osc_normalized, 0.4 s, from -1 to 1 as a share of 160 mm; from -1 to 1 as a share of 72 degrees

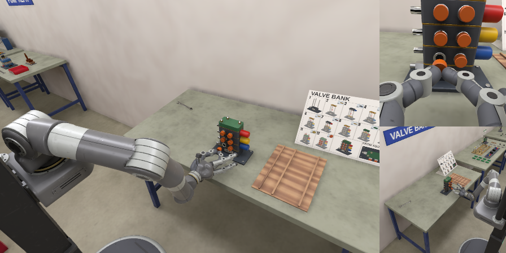R 632 -283 78, 100 0 -4, 0 -100 -1, 0, tips 0 -14 176, 30 97 176, 0 9 178, -30 97 176. Base. Camera -47 -756 860, 60 55 -59, 61 -79 -12

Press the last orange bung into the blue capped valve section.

[0.057, 0.016, -0.040, -0.001, -0.018, -0.001, 1.00, 0.000, 0.000, 0.000, 0.000, 0.000, 0.000, 0.000, 0.000, 0.000, 0.000, 0.000, 0.000, 0.000, 0.000, 0.000]
